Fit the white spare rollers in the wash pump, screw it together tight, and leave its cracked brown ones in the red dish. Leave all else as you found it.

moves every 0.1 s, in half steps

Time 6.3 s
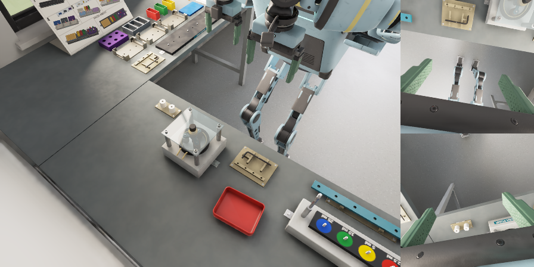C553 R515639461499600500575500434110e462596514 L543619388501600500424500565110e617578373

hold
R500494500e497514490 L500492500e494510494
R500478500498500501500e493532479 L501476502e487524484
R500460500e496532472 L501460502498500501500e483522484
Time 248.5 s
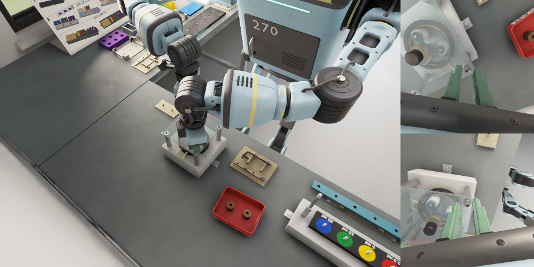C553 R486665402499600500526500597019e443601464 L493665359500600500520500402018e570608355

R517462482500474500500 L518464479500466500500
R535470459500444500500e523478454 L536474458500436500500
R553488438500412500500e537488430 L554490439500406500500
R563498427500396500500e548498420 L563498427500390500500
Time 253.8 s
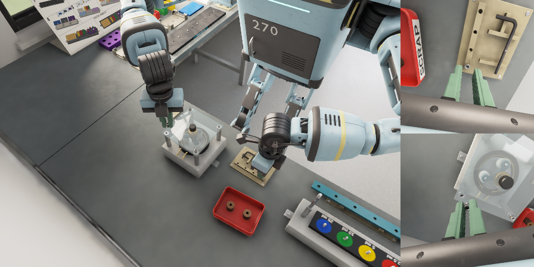C553 R468659378499600500600501503009e450599451 L545689351501600500561499579018e619621340

R480530504
R497522499
hold
R500500500
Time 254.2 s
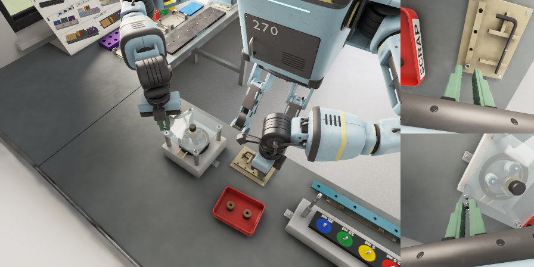C553 R467662378499600501600501506009e450601452 L545689351501600500561499579018e620621340

hold
hold
hold
L500518500
L500534500
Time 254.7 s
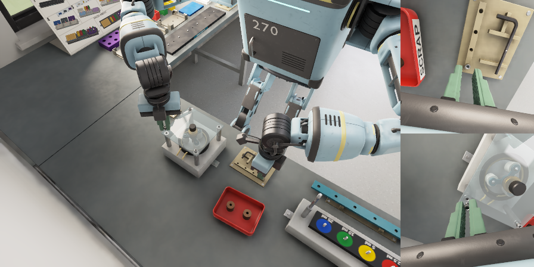C553 R467663378499600500600501506009e450601452 L545690351501600500561499579018e619621340

L500534500
L500524500
L501512502
hold
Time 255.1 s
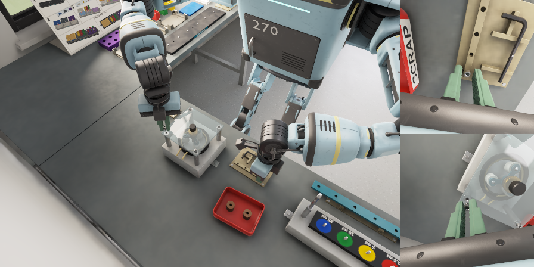C553 R467663378499600501600501506009e450601452 L545696351501600500561499579018e619624341

hold
hold
L500500500501500502482
hold
hold
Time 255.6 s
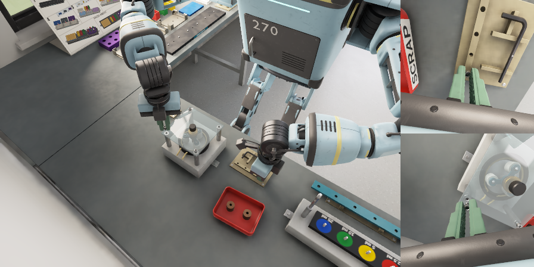C553 R467663378499600501600501506009e450601452 L545696351500600500561500579009e619624341

hold
L500494500
L500484500
L494468501500490500500
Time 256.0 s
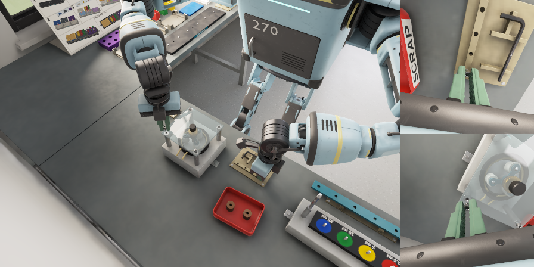C553 R467663378499600501600501506009e450601452 L545694351500600500561500579009e620624341

L486450508499472498500
L472440515499448498500
R500500500 L458442523500418500500
L449444528500400500500
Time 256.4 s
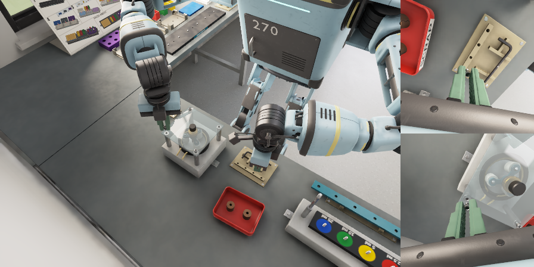C553 R467663378499600501600501506009e450601452 L539682354500600500526500597009e614621340

L447444528500396500500
L445444529500394500500
L448446530500392500500e441488509
L448448530500392500500e442486511
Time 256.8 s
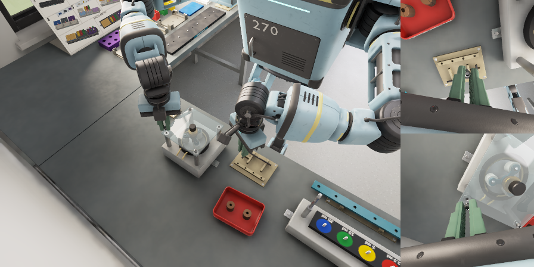C553 R467663378499600501600501506009e450601452 L527670360501600500448500585009e601620342

L452452533500394500500e444490514
L456458537501396502500e448494517
L459466547501398502500e450498520
L464476556500402500500e449502523
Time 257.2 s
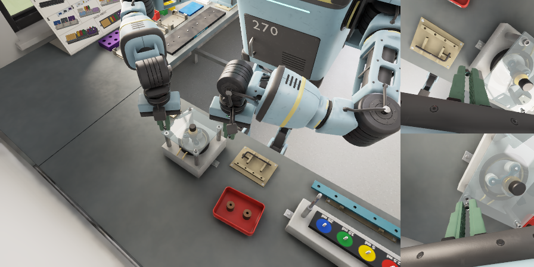C553 R467662378499600501600501506009e450601452 L517661369500600500403500523009e589618346

L471486561500404500500e452508526
L477496562500404500500e459514525
L483508552500426500500e469510519
L493526529500464500500e487508509
